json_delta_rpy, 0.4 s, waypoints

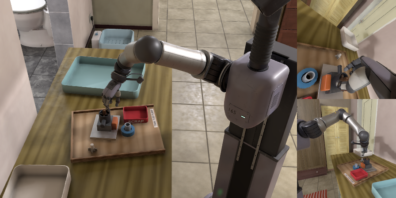R 296 -470 136, 0 0 -100, 100 1 0, 20, tips 13 16 104, 13 60 105, 5 37 62, -9 34 55. Base. Camera 1028 412 1070, -58 -54 -62, -69 73 1

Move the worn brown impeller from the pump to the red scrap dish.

{"arm": {"position": {"x": 18.2, "y": -32.9, "z": -2.8}, "rotation": {"roll": -0.1, "pitch": -0.1, "yaw": -16.6}, "grip": 0.27, "thumb": {"thumb_x": -0.1, "thumb_y": -0.4, "thumb_z": 0.5}, "index": {"index_x": -0.8, "index_y": 3.4, "index_z": 0.4}, "middle": {"middle_x": -0.8, "middle_y": 0.0, "middle_z": 0.5}, "ring": {"ring_x": 0.0, "ring_y": 0.0, "ring_z": 1.2}}, "base": {"forward": 0.1, "left": 0.0, "turn_left": 0.0}}
